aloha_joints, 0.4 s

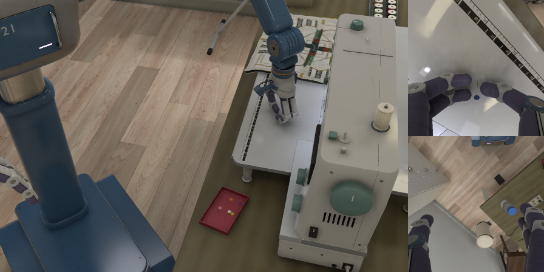R joints 136 0 45 0 -88 -90, 668 -225 484, 3 0 -100, 0 100 0, 126, tips 0 -75 146, 12 74 147, -12 74 147. L joints 137 67 91 -69 -45 -7, 440 545 100, 1 1 -100, -98 17 -1, 11, tips 0 14 129, 12 -14 130, -12 -13 130. Torso joints 810. Camera 1175 -189 1006, -60 40 -69, 57 82 -2
[2.388, 1.169, 1.596, -1.209, -0.780, -0.129, 0.09, 0.000, 0.014, 0.129, 0.012, -0.014, 0.130, -0.012, -0.013, 0.130, 2.379, -0.002, 0.791, -0.003, -1.538, -1.569, 1.00, 0.000, -0.075, 0.146, 0.012, 0.074, 0.147, -0.012, 0.074, 0.147, 0.810]

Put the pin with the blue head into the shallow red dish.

[2.333, 1.139, 1.575, -1.163, -0.733, -0.153, 0.10, 0.000, 0.015, 0.129, 0.012, -0.015, 0.130, -0.012, -0.014, 0.130, 2.375, -0.004, 0.785, -0.003, -1.542, -1.567, 1.00, 0.000, -0.075, 0.146, 0.012, 0.074, 0.147, -0.012, 0.074, 0.147, 0.810]
